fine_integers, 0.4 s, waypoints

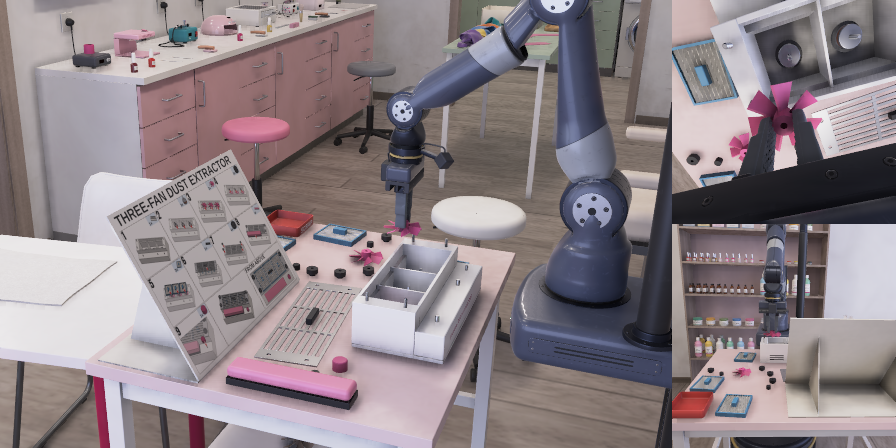R 416 -10 150, 1 -1 -100, -2 100 -1, 20. Base. Camera -3 1469 718, 33 -87 -35, -93 -36 2
41581,-1037,14998,-266,31350,-92,2035,0,0,0

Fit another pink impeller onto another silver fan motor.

36814,1045,12951,-170,31432,-97,1183,3,-7,0
